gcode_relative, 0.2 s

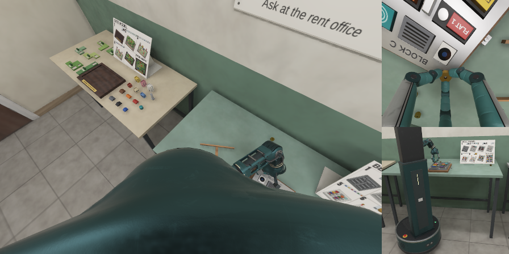R 194 -421 909, 0 0 -100, 69 73 1, 17, tips 0 -16 152, 15 9 152, -15 9 152. Base. Head -7 62. Camera 93 -8 1707, 47 -5 -88, -12 -99 0

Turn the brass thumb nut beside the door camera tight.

G91 G1 X-0.3 Y-0.1 Z-0.2 A0.0 B0.0 C-23.2 S23.1
M100 (thumb) 0.0 4.2 -4.5
M100 (index) -5.1 -2.6 -6.6
M100 (middle) 5.0 -3.0 -7.0
